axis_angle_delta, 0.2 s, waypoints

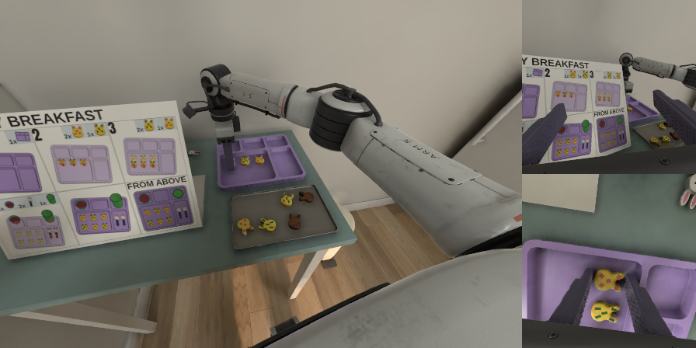R 613 -85 868, 0 0 -100, 99 -16 0, 48. L 324 298 1104, 71 -70 -6, -64 -68 34, 128. Base. Head -20 45. Camera 146 -28 1264, 67 -24 -71, -34 -94 0

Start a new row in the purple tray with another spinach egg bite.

right position: -0.1 -0.1 5.4; rotation: -0.10 0.05 -0.99 0.1
left position: 0.1 0.0 0.0; rotation: 0.10 -0.14 -0.98 0.8
base: 0.0 0.0 0.0
head: 0.2 0.0
